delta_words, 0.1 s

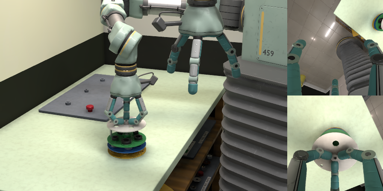R -56 542 1253, -2 100 0, 1 0 -100, 16, tips 0 -16 132, 14 7 132, -14 7 132. L 115 308 962, 0 100 0, -70 0 72, 142, tips 0 82 147, 71 -41 147, -71 -41 147. Base. Camera 1430, 0 34 94, 100 1 0

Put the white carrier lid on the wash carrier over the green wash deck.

R down 11 near 1 tipleft 1 close 15t500502498i498498499m503498498 L right 0 B500500500
